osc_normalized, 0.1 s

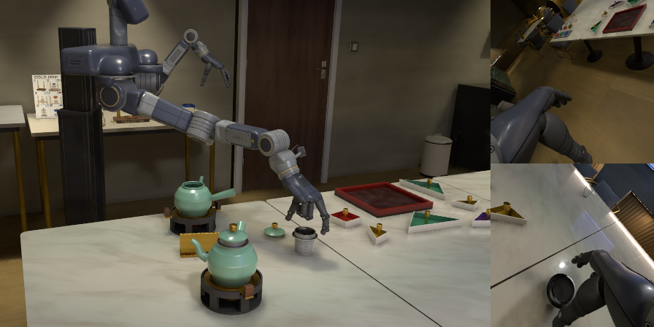R 679 -521 88, 0 0 -100, 79 -62 -1, 96, tips 15 -12 123, 24 106 124, 6 106 125, -10 40 68, -22 39 63. L 334 489 334, 0 0 -100, -100 0 0, 96, tips 15 12 123, 21 -106 124, 4 -106 125, -13 -107 122, -28 -104 102. Base. Camera 533 -1777 606, -2 96 -27, 100 3 3

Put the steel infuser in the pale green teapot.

[-0.002, 0.004, -0.018, 0.000, 0.000, 0.000, -0.88, 0.000, 0.006, 0.001, 0.000, 0.000, 0.000, 0.000, 0.000, 0.000, 0.000, 0.000, 0.000, 0.000, 0.000, 0.000, 0.000, 0.000, 0.000, 0.000, 0.000, 0.000, -1.00, 0.000, 0.000, 0.000, 0.000, 0.000, 0.000, 0.000, 0.000, 0.000, 0.000, 0.000, 0.000, 0.000, 0.000, 0.000, 0.000, 0.000, 0.000]
